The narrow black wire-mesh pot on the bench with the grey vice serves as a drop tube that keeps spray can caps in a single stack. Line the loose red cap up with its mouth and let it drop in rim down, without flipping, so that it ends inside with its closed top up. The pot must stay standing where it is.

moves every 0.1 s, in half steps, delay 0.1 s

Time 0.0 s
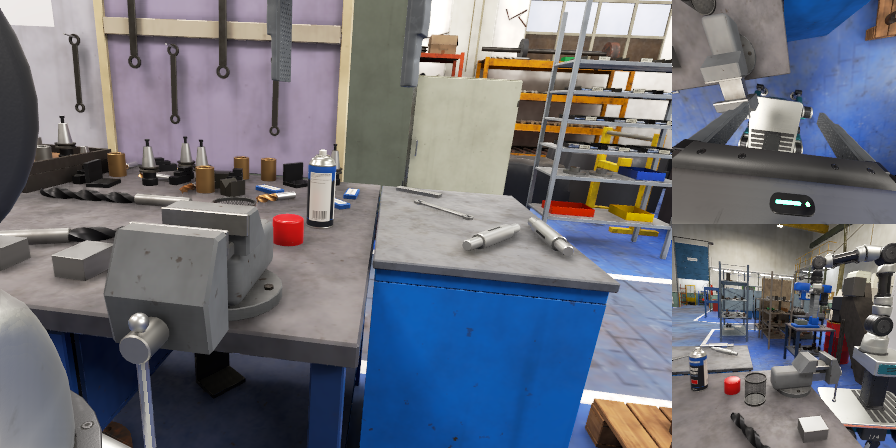C517 R502499361500600500591500459128e460413285

hold
R496506516502500499500
R488514539504502499495
R478526570507502496500
R468536598511504493497
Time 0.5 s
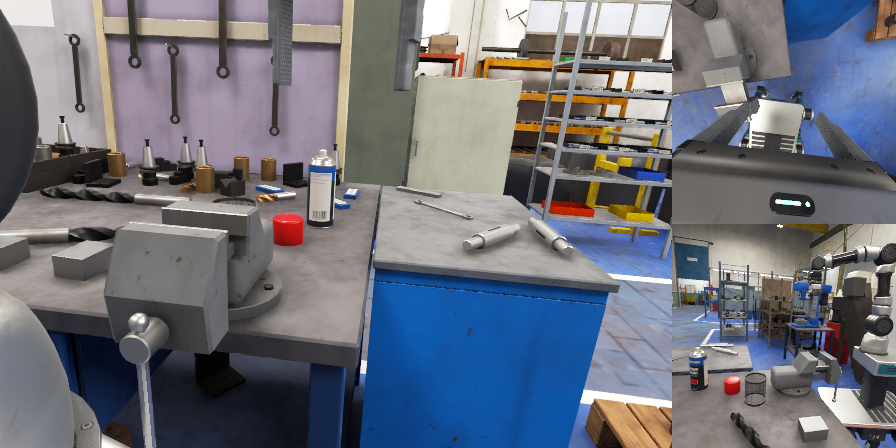C517 R501500365500600501591500459123e461413286

R465544615512504492500
R463548624514504492497
R462550626515504494500
R462550626515504494496
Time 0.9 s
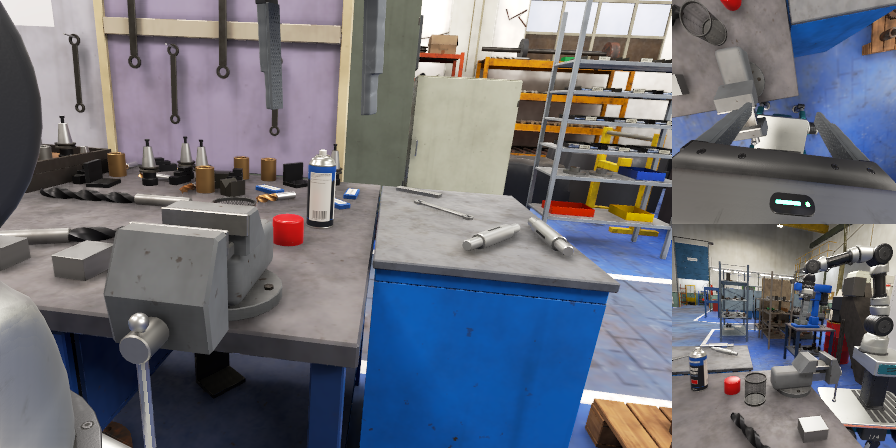C517 R494508387505599509590499456117e464415300

R462550626515506494500
R464550626514506492497
R464552626516506491500
R466552625516504491497
